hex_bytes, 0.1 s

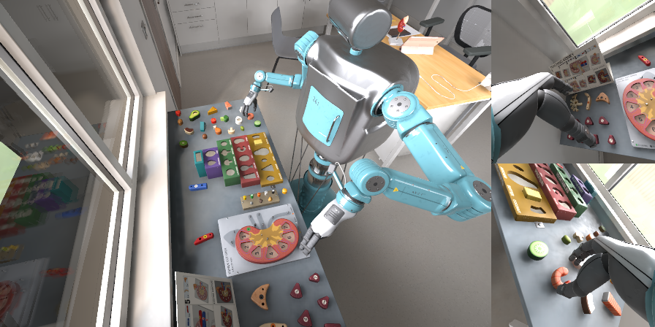R -8 985 1164, 0 100 0, -73 0 -68, 56, tips 15 11 125, 24 82 126, 6 82 125. L 176 658 253, 0 100 0, 74 0 68, 96, tips 15 12 123, 21 -106 124, 4 -106 125. Base. Camera 1032, -3 79 61, 100 4 0

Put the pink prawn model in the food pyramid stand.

7F37F585180180081C7B67FF8508008007BD8008017BF800800800800800800800000800800800800800800800800800800800800
